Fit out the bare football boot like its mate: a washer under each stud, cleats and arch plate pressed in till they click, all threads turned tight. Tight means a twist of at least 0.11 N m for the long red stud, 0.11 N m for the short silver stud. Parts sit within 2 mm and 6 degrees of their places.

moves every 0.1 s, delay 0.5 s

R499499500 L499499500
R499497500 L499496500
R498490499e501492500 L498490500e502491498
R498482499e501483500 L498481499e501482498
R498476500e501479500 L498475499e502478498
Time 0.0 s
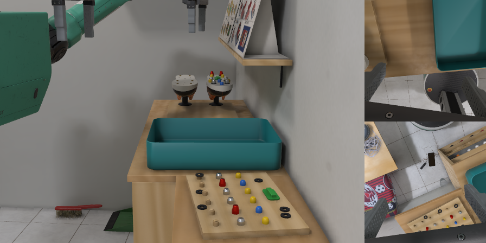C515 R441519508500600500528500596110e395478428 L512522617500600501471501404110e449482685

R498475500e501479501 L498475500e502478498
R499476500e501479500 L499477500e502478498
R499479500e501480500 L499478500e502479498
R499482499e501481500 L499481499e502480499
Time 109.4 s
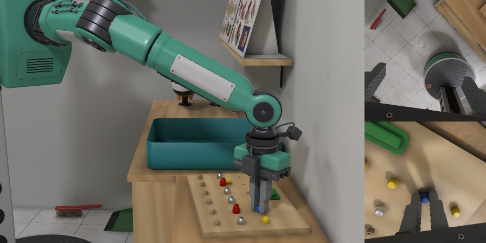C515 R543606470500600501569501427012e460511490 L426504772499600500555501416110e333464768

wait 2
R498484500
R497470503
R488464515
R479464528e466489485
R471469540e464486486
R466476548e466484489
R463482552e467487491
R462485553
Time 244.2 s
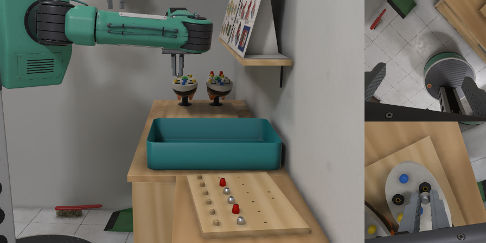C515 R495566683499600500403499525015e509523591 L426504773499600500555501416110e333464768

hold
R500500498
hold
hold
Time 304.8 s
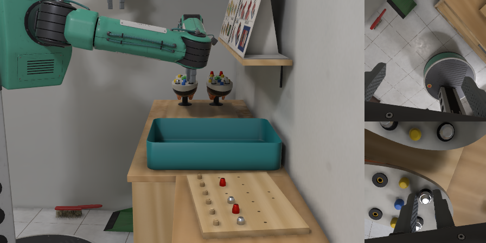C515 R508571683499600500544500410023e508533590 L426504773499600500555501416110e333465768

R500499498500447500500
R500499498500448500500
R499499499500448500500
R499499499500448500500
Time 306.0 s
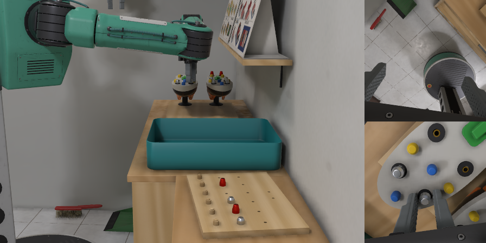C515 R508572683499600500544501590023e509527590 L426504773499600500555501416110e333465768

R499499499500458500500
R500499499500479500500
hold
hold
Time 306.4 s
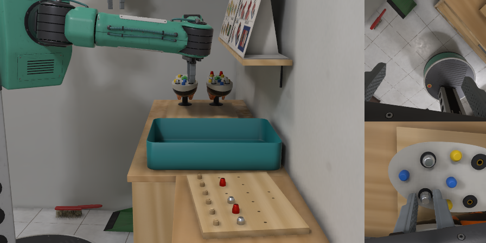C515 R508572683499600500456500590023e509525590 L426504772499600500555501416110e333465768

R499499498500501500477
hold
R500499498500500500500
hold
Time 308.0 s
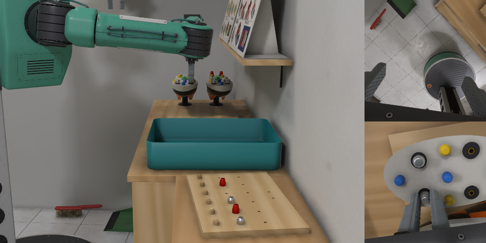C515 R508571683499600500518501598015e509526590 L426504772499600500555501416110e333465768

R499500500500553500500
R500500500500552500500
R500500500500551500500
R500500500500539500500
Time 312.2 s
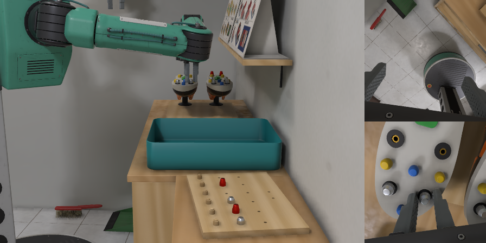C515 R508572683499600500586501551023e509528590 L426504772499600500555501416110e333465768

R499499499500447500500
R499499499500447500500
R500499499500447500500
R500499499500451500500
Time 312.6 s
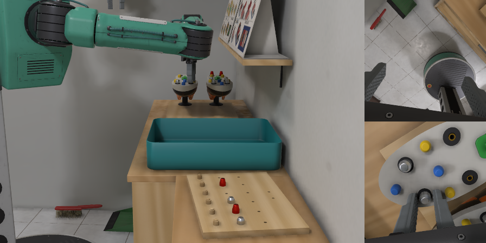C515 R508572683499600500513500599023e509526589 L426504772499600500555501416110e333465768

R500499498500470500500
R499499498500490500500
hold
R500499499500500500500
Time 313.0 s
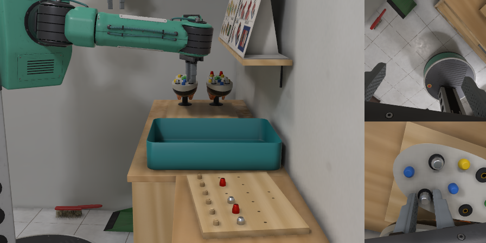C515 R508572683499600500437500578023e510524590 L426504773499600500555501416110e333465768

hold
hold
R499499499500500500477
hold
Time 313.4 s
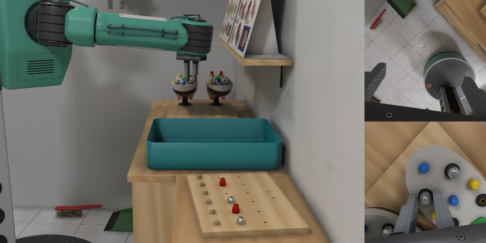C515 R508572683499600499418500558023e510524589 L426504773499600500555501416110e333465768

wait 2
R500499499500504500500
R500500499500523500500
R499500499500542500500
R499500499500551500500
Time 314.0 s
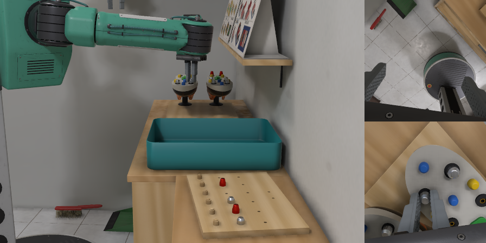C515 R508572683499600499418500558015e510524590 L426504773499600500555501416110e333465768

R499500499500553500500
R499500499500553500500
R499500499500552500500
R499500499499552500500
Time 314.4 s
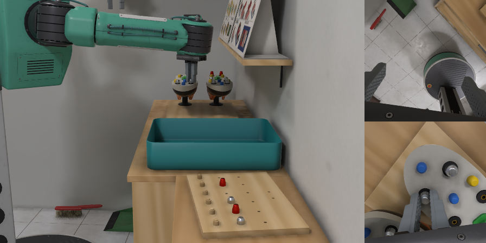C515 R508572683499600499428500570014e510524590 L426504772499600500555501416110e333465768

R499500499499553500500
R499500499499553500500
R499500499500550500500
R500500500500537500500
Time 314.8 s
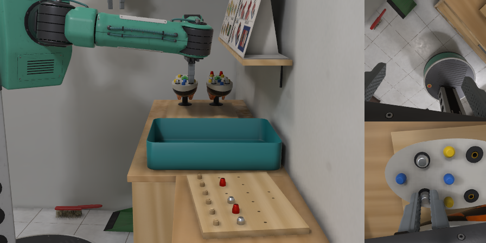C515 R508572683499600500510500600014e509526589 L426504772499600500555501416110e333465768

R500500500500524500500
R500500500500519500500
R500499500500518500500
R500499500500517500500
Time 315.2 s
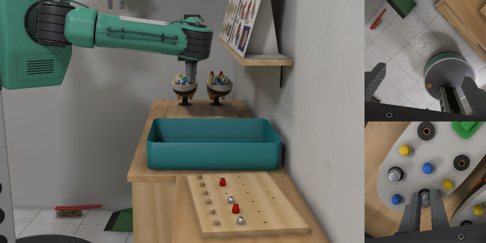C515 R508572683499600500572501570014e509527589 L426504772499600500555501416110e333465768

R500499500500519500500
R500500500500532500500
R500500500500546500500
R500500500500551500500
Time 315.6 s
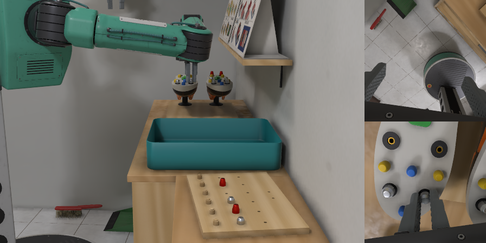C515 R508572683499600500596501528014e509529590 L426504772499600500555501416110e333465768

R500500500500552500500
R500500500500552500500
R500500500501549499500
R500500499501531499500
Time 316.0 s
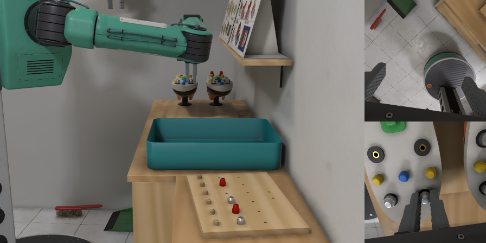C515 R508572683499600500599501486014e509530590 L426504772499600500555501416110e333465768

hold
hold
hold
R500499500500500500510
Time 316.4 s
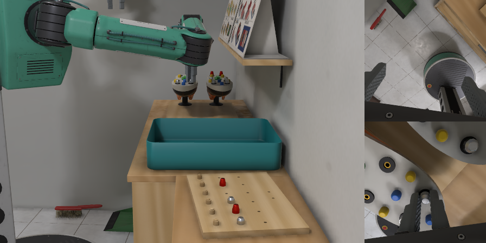C515 R508572683499600500559501420014e508532590 L426504772499600500555501416110e333465768

R500499499500500500509
R500500499
hold
R500499499501488500500
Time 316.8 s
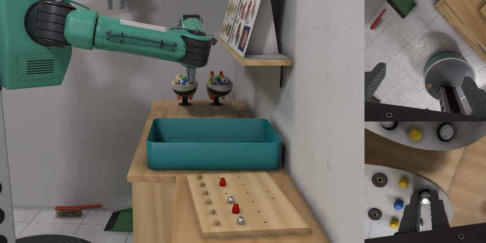C515 R508572683500600500544500410014e508532590 L426504773499600500555501416110e333465768

R500498499501467500500
R499499498500452500500
R499499498500447500500
R500499499500448500500
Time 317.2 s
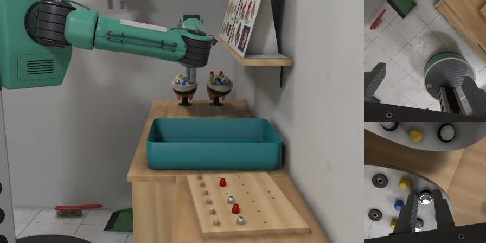C515 R508572683500600500544500410023e508532590 L426504773499600500555501416110e333465768

R500499499500448500500
R499499499500447500500
R499499499500447501500
R499499499500447501500
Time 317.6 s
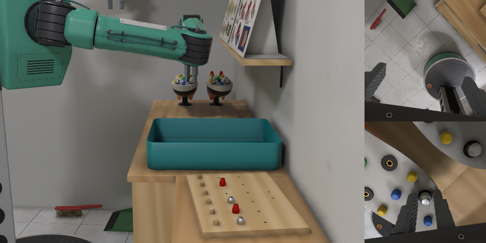C515 R508572683499600501589501455023e509530590 L426504773499600500555501416110e333465768

R500499499501448500500
R500499498501448500500
R499499498500447500500
R499499499500447500500
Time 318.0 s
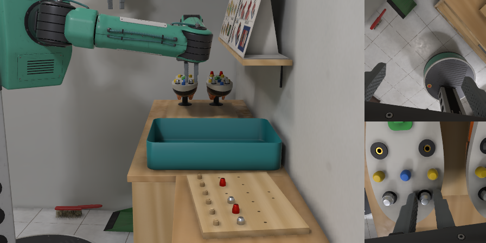C515 R508572683499600500594501533023e509528590 L426504773499600500555501416110e333465768

R500499499500448500500
R500499499500448500500
R500499499500448500500
R499499499500447500500
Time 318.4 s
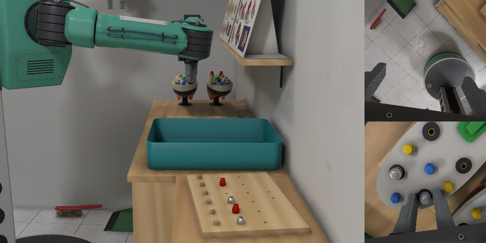C515 R508572683499600500541501591023e509526589 L426504772499600500555501416110e333465768

R499499499500447501500
R500499499500460501500
R500499499501481500500
hold
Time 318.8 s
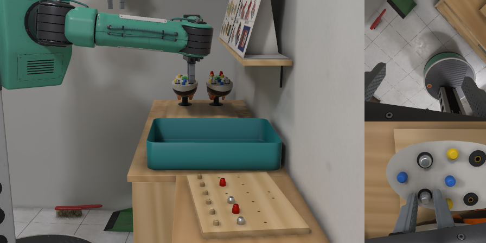C515 R508572683499600499463500593023e509525590 L426504773499600500555501416110e333465768

hold
hold
R499500498500500500477
hold
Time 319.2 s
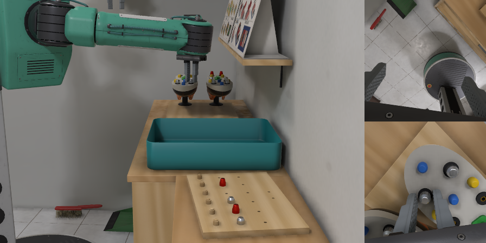C515 R508572683499600499418500558023e510524590 L426504773499600500555501416110e333465768

R500499499
hold
R500499499500513500500
R500499499500534500500
R500499499500548500500
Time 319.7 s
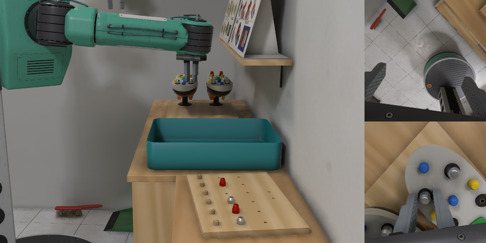C515 R508572683499600500418500557020e510524589 L426504773499600500555501416110e333465768

R500499499500552500500
R500499499499552500500
R500499499499553500500
R500499499500553500500
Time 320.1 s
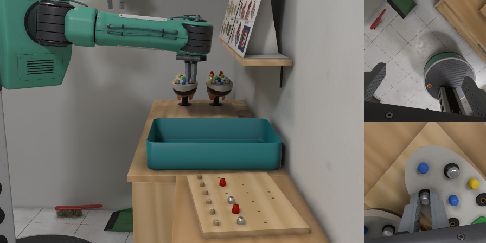C515 R508572683499600500428500569015e510524589 L426504773499600500555501416110e333465768

R500499499500552499500
R500499499500552499500
R500499499500553500500
R500499499500545500500
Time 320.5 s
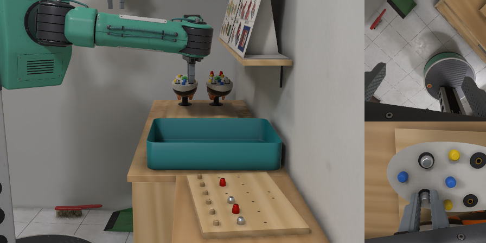C515 R508572683498600500499500600015e509526590 L426504772499600500555501416110e333465768

R500499499500530500500
R500499499500521500500
R500499499500518500500
R500499499500517500500
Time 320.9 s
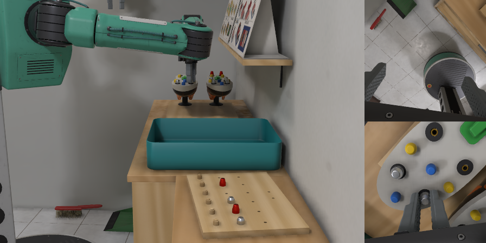C515 R508572683499600500572501570015e509528589 L426504773499600500555501416110e333465768

R500499499500517500500
R500499499500525500500
R500499499500539500500
R500499499500549500500
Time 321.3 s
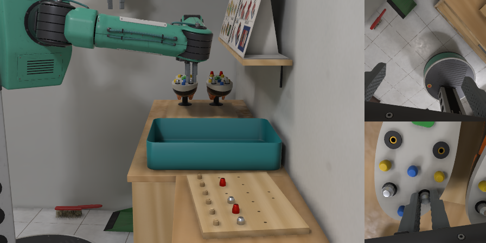C515 R508572683499600500595501531015e509529589 L426504772499600500555501416110e333465768

R500499499499553500500
R500499499499553500500
R500499499500553500500
R500499499500540499500
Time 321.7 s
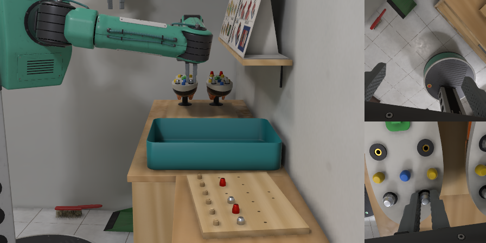C515 R508572683499600501600501503015e509529589 L426504773499600500555501416110e333465768

R500499499500519499500
hold
hold
R500499499500500500510
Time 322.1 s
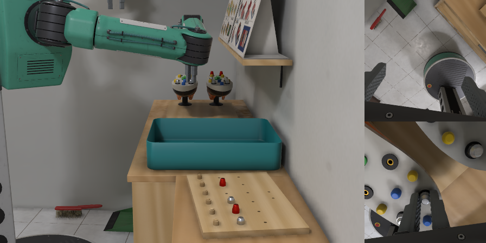C515 R508572683499600500566501425015e508532590 L426504773499600500555501416110e333465768

R500499499500500500508
hold
hold
R499499499500496500500
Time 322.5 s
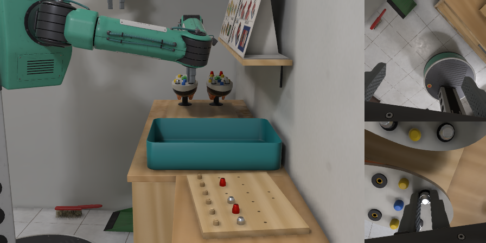C515 R508572683499600500544501410015e508532590 L426504772499600500555501416110e333465768

R499499499501477500500
R500499499501458500500
R500499498500449500500
R499499498500447500500
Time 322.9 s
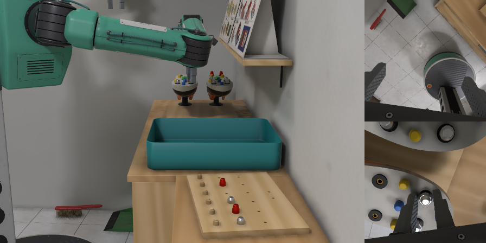C515 R508572683499600500544500410023e508532590 L426504773499600500555501416110e333465768

R499499499500447500500
R500499499500448500500
R500499499501447500500
R499499499501447500500
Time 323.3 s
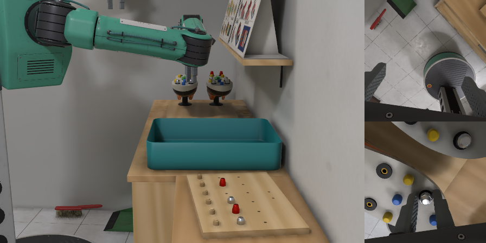C515 R508572683499600501578501437023e509531590 L426504773499600500555501416110e333465768

R499499499500447500500
R500499499500447500500
R500499499500448500500
R499499498500448500500
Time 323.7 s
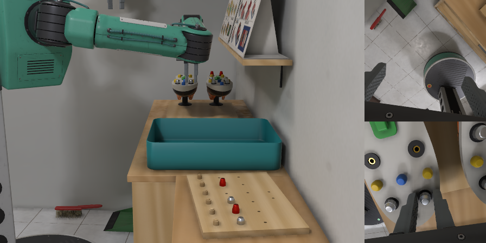C515 R508572683499600500599501513023e509528589 L426504773499600500555501416110e333465768

R499499498500447501500
R500499499500447501500
R500499499501448500500
R500499499501447500500
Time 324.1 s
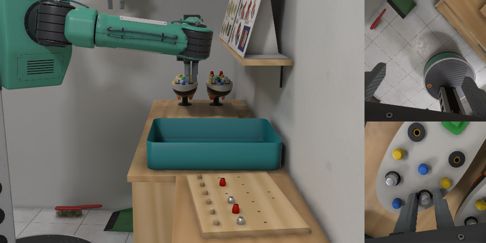C515 R508572683499600500559501581023e509526590 L426504773499600500555501416110e333465768

R500499498500447500500
R499500499500451500500
R499500499500470500500
hold
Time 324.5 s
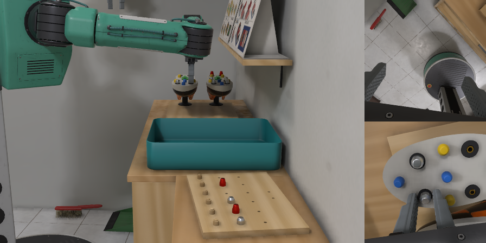C515 R508572683499600499482500598023e509525589 L426504773499600500555501416110e333465768

hold
R500499499500500500500
hold
hold
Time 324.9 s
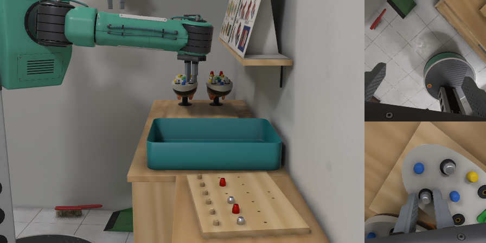C515 R508572683499600499420500560023e510524590 L426504773499600500555501416110e333465768

R499499499500500500477
hold
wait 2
R499499498500504499500
R499499498500523499500
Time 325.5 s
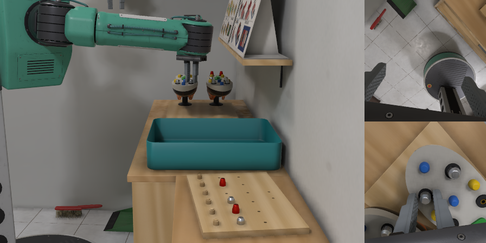C515 R508572683499600499418500557023e510524590 L426504773499600500555501416110e333465768

R499499498500542500500
R499499499500551500500
R499499499500553500500
R499499499500552500500
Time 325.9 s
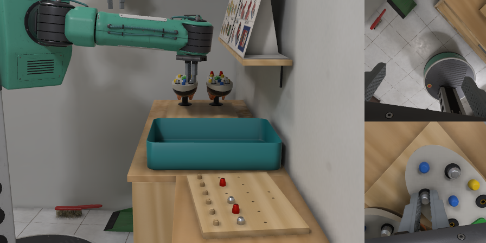C515 R508572683499600499418500558014e510524590 L426504773499600500555501416110e333465768

R499499499500553500500
R499499499500553500500
R499499499500552500500
R499499499500552500500
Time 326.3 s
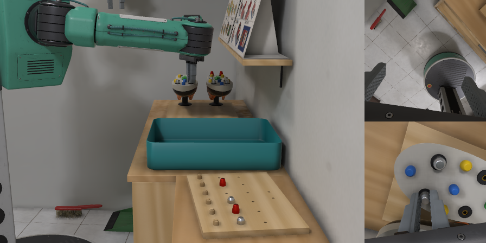C515 R508572683499600499459500591014e509525590 L426504773499600500555501416110e333465768

R499499500500553500500
R499499500500553500500
R499499500500552500500
R500499500500553500500
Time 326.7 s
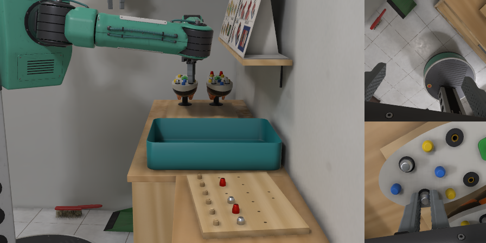C515 R508572683499600500547501588014e509527589 L426504772499600500555501416110e333465768

R500499500500553500500
R500499500500553500500
R500499500500553500500
R500499500500552500500
